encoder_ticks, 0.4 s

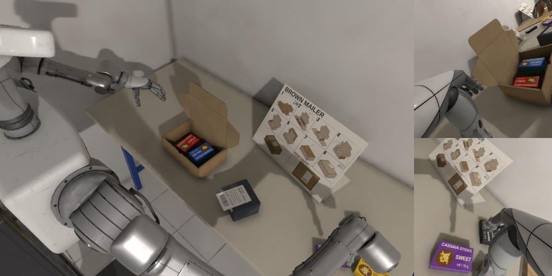R joints 15 49 3 77 63 -64 -25, 613 -607 963, 0 1 -100, 96 27 0, 104, tips 9 -10 133, 25 111 135, 6 113 135, -11 113 131. L joints 21 81 -52 116 53 -14 17, 569 362 1023, 20 -16 -97, -77 59 -26, 104, tips 9 10 133, 25 -112 135, 6 -113 136, -12 -113 132. Torso joints 901. Base. Camera 27 -559 1890, 47 49 -73, 70 -71 -1
2223,2610,2081,2920,2766,1319,1758,104,9,-10,133,25,111,135,6,113,135,-11,113,131,2285,2968,1459,3368,2648,1887,2247,104,9,10,133,25,-112,135,6,-113,136,-12,-113,132,901,0,0,2048

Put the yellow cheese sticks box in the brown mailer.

2324,2626,2078,2677,2757,1385,1717,104,9,-11,133,25,111,136,7,113,135,-11,113,131,2286,2968,1459,3368,2649,1887,2247,104,8,9,133,25,-112,136,6,-113,136,-11,-113,131,901,0,0,2048
